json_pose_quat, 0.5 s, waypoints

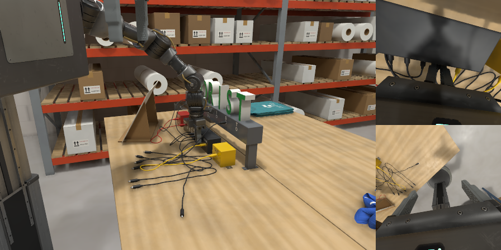R 377 -79 534, 0 0 -100, 0 -100 0, 110. L 383 637 47, 5 3 -100, 49 -87 0, 11. Base. Camera 580 -557 530, -19 93 -32, 98 20 -1
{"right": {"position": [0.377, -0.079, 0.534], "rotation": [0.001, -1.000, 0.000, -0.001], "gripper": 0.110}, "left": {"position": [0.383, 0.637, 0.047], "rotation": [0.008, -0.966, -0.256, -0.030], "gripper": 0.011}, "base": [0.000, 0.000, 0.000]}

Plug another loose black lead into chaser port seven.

{"right": {"position": [0.380, -0.076, 0.534], "rotation": [0.000, -1.000, 0.000, 0.000]}, "left": {"position": [0.384, 0.640, 0.047], "rotation": [0.013, -0.965, -0.260, -0.042], "gripper": 0.023}, "base": [0.000, 0.000, -0.001]}
